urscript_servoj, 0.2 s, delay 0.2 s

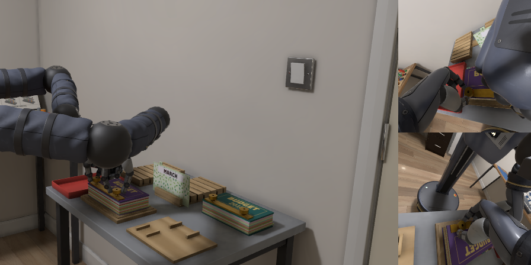R joints 81 31 -84 82 119 -97 -99, 471 -111 80, 0 1 -100, -89 47 1, 11, tips 15 28 124, 15 63 125, 7 44 66, -10 42 59, -21 41 53. L joints 94 9 -103 111 66 -106 140, 447 11 79, 0 0 -100, -78 -62 0, 4, tips 10 -34 123, 16 -61 124, 7 -45 63, -10 -43 56, -22 -42 51. Torso joints 603. Base. Camera 103 -1150 482, 50 84 -21, 86 -51 4
servoj([1.4091, 0.5367, -1.4699, 1.4318, 2.0739, -1.6859, -1.7332]) # right
rq_move(226) # right
set_thumb([0.015, 0.028, 0.124]) # right
set_index([0.015, 0.063, 0.125]) # right
set_middle([0.007, 0.044, 0.066]) # right
set_ring([-0.010, 0.042, 0.059]) # right
set_little([-0.021, 0.041, 0.053]) # right
servoj([1.6487, 0.1561, -1.7971, 1.9396, 1.1583, -1.8446, 2.4360]) # left
rq_move(244) # left
set_thumb([0.010, -0.034, 0.123]) # left
set_index([0.016, -0.061, 0.124]) # left
set_middle([0.007, -0.045, 0.063]) # left
set_ring([-0.010, -0.043, 0.056]) # left
set_little([-0.022, -0.042, 0.051]) # left
set_torso([0.603])
set_base([0.000, 0.000, 0.0000])

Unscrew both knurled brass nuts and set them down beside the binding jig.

servoj([1.4107, 0.5371, -1.4724, 1.4366, 2.0695, -1.6829, -1.7251]) # right
rq_move(255) # right
set_thumb([0.015, 0.032, 0.124]) # right
set_index([0.015, 0.062, 0.125]) # right
set_middle([0.006, 0.044, 0.067]) # right
set_ring([-0.010, 0.041, 0.060]) # right
set_little([-0.021, 0.041, 0.055]) # right
servoj([1.6481, 0.1496, -1.7944, 1.9287, 1.1585, -1.8404, 2.4299]) # left
rq_move(255) # left
set_thumb([0.013, -0.033, 0.124]) # left
set_index([0.015, -0.061, 0.125]) # left
set_middle([0.006, -0.044, 0.066]) # left
set_ring([-0.010, -0.042, 0.059]) # left
set_little([-0.021, -0.041, 0.054]) # left
set_base([0.000, 0.000, -0.0005])
